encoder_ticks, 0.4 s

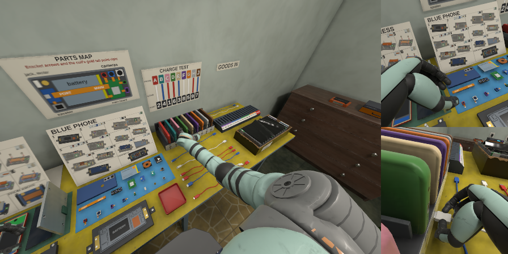R joints 34 19 -9 56 -2 -86 157, 588 -414 822, 57 -15 -81, -22 -98 3, 4, tips 11 27 90, 15 50 93, 5 37 52. L joints -6 58 8 129 89 -69 61, 376 284 1017, 2 -57 -82, -100 -3 0, 23, tips 13 -21 105, 18 -57 106, 4 -57 105. Torso joints 319. Base. Head -33 38. Camera 91 -45 1458, 63 -43 -65, -54 -84 3
2434,2263,1941,2688,2022,1069,3835,4,11,27,90,15,50,93,5,37,52,1977,2713,2140,3519,3057,1267,2737,23,13,-21,105,18,-57,106,4,-57,105,319,0,0,2048,1673,2480

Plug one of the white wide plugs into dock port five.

2442,2262,1937,2666,2001,1097,3869,0,19,53,72,21,25,71,5,38,52,1980,2713,2138,3517,3056,1266,2738,24,13,-21,105,18,-57,106,4,-58,105,319,0,0,2048,1674,2481
